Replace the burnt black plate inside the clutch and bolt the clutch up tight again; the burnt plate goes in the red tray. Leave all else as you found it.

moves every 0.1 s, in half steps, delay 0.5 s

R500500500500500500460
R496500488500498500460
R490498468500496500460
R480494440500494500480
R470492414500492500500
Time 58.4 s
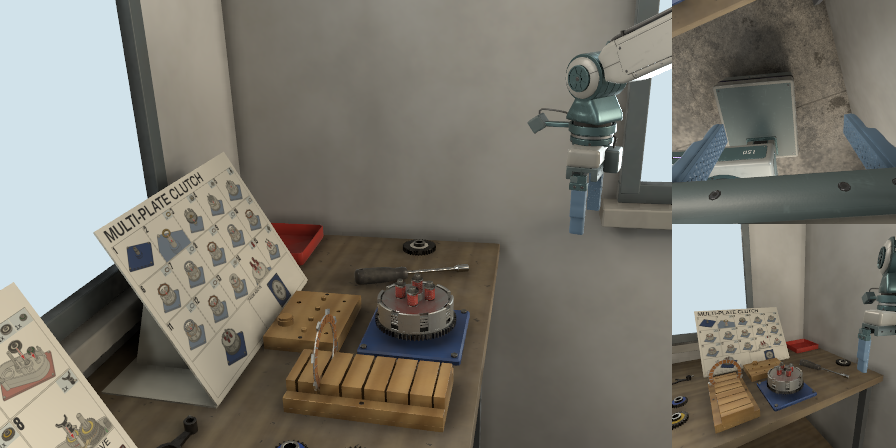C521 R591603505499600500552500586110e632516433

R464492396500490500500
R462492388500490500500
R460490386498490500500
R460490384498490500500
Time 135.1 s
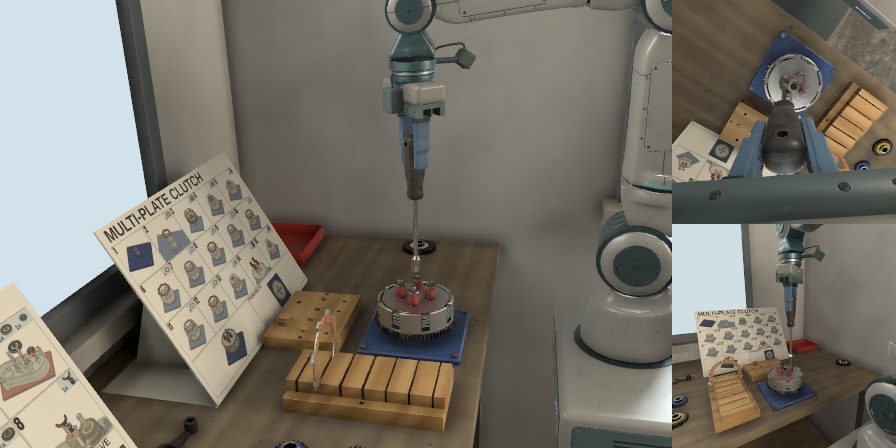C521 R522574500500600500539500408031e608515486

R500510500500492500500
R500506500500452502500
R500502500500406502500
R498498500500384502500
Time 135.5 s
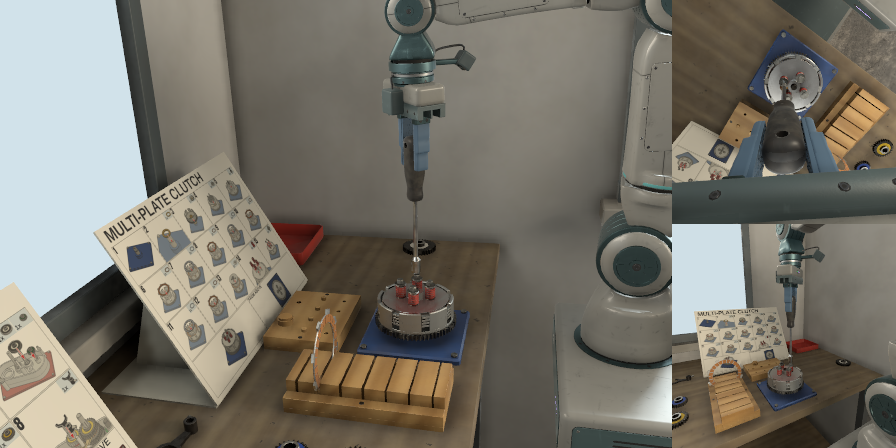C521 R522575500500600500539500408031e608515486

R498498500500382500500
R498498500498382500500
R500498500498380500500
R500498498498380500500
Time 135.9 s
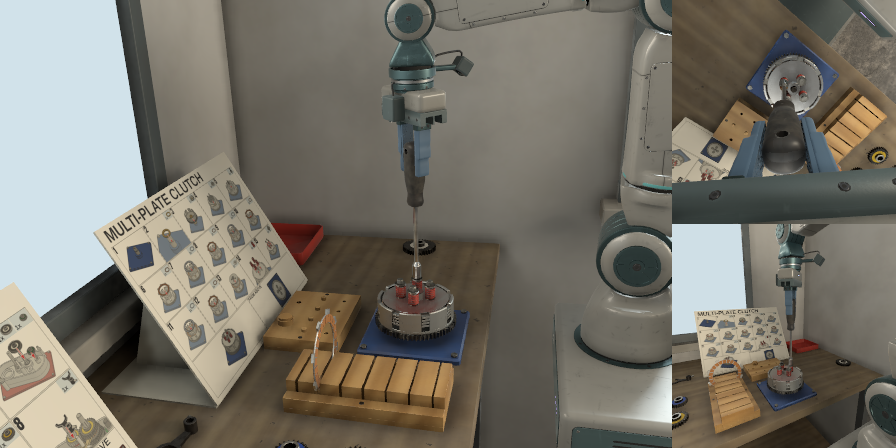C521 R522577500500600500552500415031e608515486

R500498498498380500500
R500498498498380500500
R500498500498380500500
R500498500498380500500
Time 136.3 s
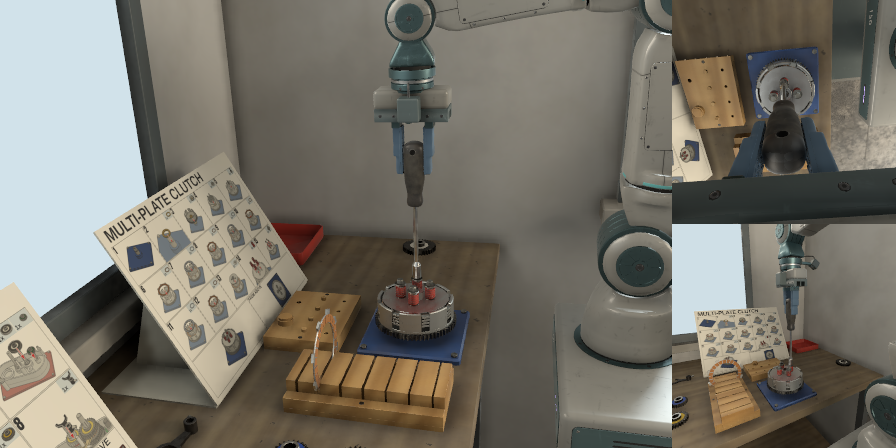C521 R522577500500600500599500484031e608515487

R500498500498380500500
R500498498500380500500
R500498498500382500500
R500498500500382500500
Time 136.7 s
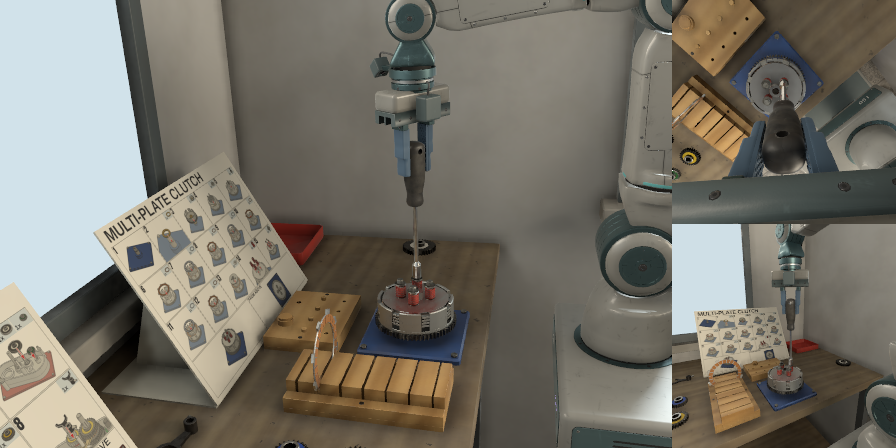C521 R522577500500600501575500567031e609515487

R500498500500380500500
R500498500500380500500
R500498500500382500500
R500498502500382500500
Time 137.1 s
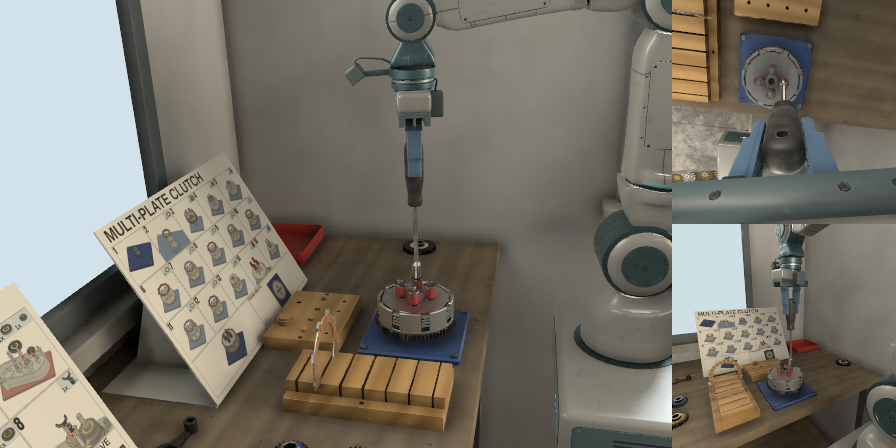C521 R522577500500600500495500600031e609515488

R500498502500380500500
R500498500500380500500
R500498500500382500500
R500498500500382502500
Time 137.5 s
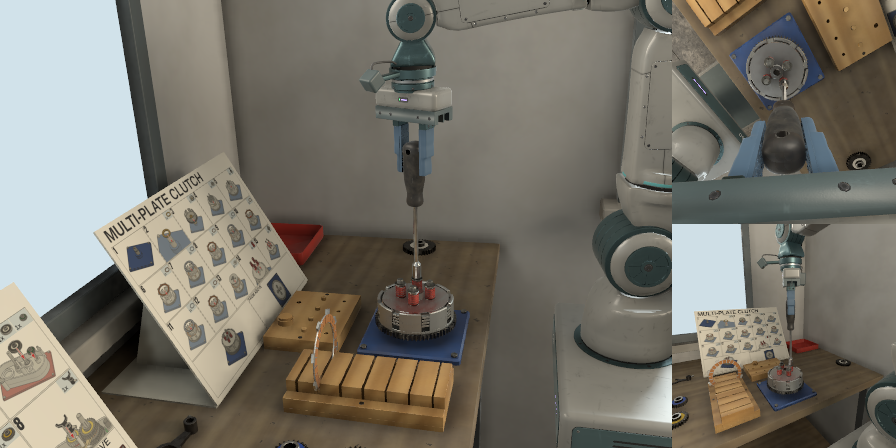C521 R522577500500600500419500559031e609515489

R500498500500388502500
R498500500500430502500
hold
R498500502500496502500
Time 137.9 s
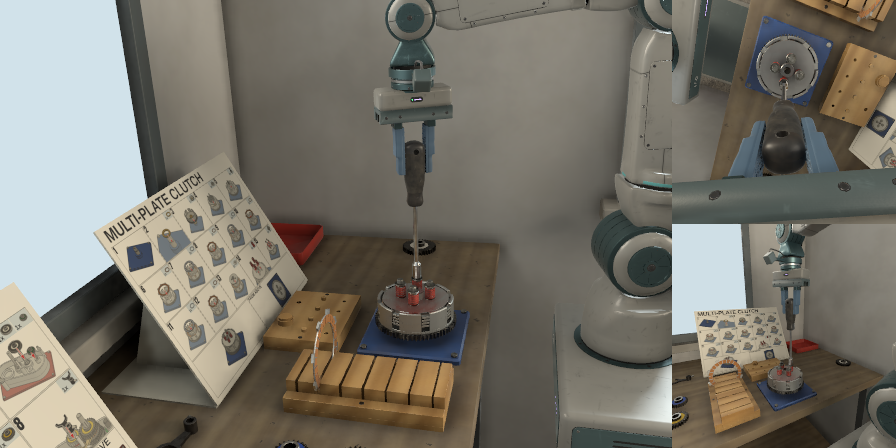C521 R522577500500600500403500475031e609515489

hold
hold
R498500500500508502500
R498498500500514502500
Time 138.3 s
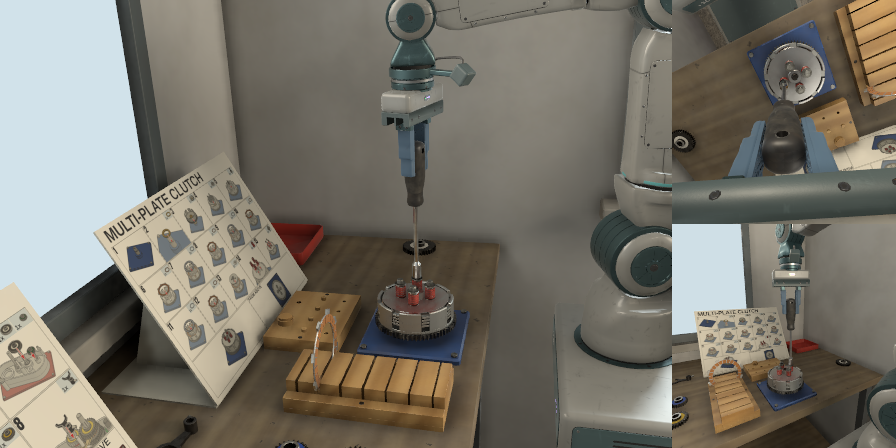C521 R522577500500600500445500416031e609515490

R500494500
R500490500
R500488500
R498488500
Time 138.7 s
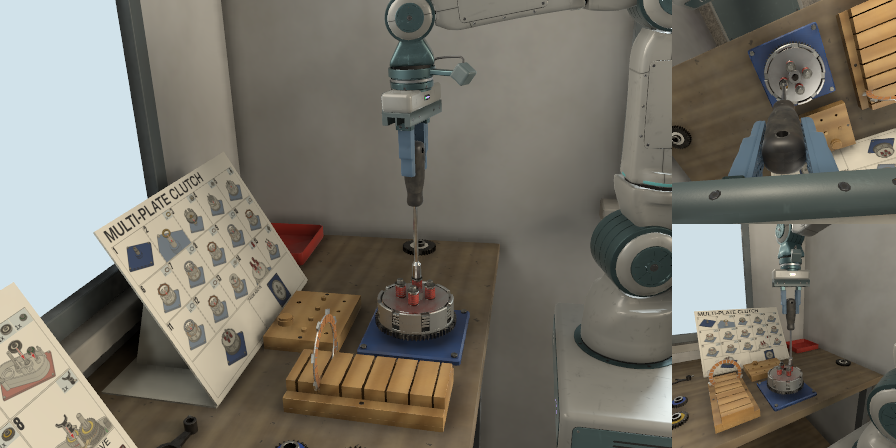C521 R522577500500600500447500415031e609515490

R500486500
R500486500502506500500
R498478504502534496500
R496474510502562492500
